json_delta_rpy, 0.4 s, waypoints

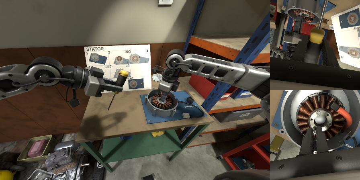R 407 -248 82, 0 0 -100, 64 -77 0, 8. L 421 -24 194, 21 -81 -55, 97 25 0, 30. Base. Head -14 40. Camera 122 -21 420, 74 -19 -65, -25 -97 0

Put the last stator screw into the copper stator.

{"right": {"position": {"x": 1.1, "y": 0.3, "z": -15.6}, "rotation": {"roll": -0.1, "pitch": -0.4, "yaw": -23.2}, "grip": 0.00}, "left": {"position": {"x": -0.1, "y": 0.3, "z": 0.3}, "grip": 0.18}, "base": {"forward": 0.0, "left": -0.1, "turn_left": 0.0}}
